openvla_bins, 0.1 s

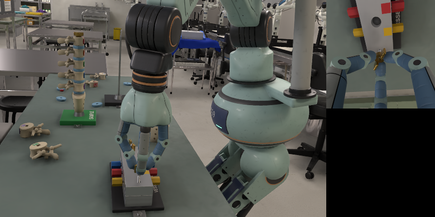R -42 105 597, -11 94 32, 89 24 -39, 11, tips 0 -17 147, 12 6 146, -8 5 147. Base. Camera 378, 8 -95 -31

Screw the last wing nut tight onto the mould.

128 128 128 128 128 128 0 128 128 128 128 128 128 128 128 128 128 128 128
